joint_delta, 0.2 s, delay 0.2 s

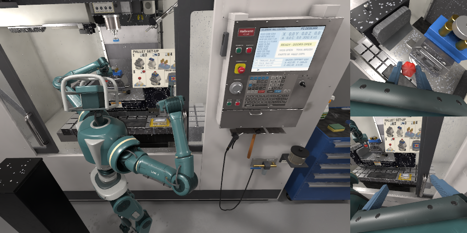R joints 104 77 -43 118 -53 72 -6, 334 -210 1453, 52 76 -40, 85 -50 17, 110. L joints 24 129 -1 104 -84 100 79, 302 551 1368, 13 56 -82, 97 -23 -1, 35. Torso joints 491. Base. Camera -171 -826 1886, 55 63 -55, 74 -67 -3

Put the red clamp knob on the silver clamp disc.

R500499500499500501500500 L305567637245533497370465 B500500500
